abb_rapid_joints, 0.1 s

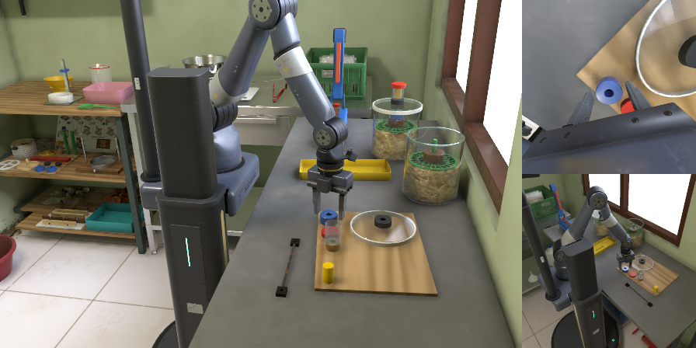R joints 112 42 104 0 34 87, -84 -358 40, 0 0 -100, -32 -95 0, 61. Torso joints 574. Base. Camera -1236 -492 681, 88 24 -41, 25 -97 -5
MoveAbsJ [111.8,42.4,103.6,-0.1,34.2,86.8], vmax, fine, tool0;
g_MoveTo 60.8;
Set_torso [574.4];
Set_base [0.0,0.0,0.0];

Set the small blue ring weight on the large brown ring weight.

MoveAbsJ [111.9,44.0,103.4,0.0,32.8,86.7], vmax, fine, tool0;
g_MoveTo 35.8;
Set_base [0.0,-0.1,0.0];
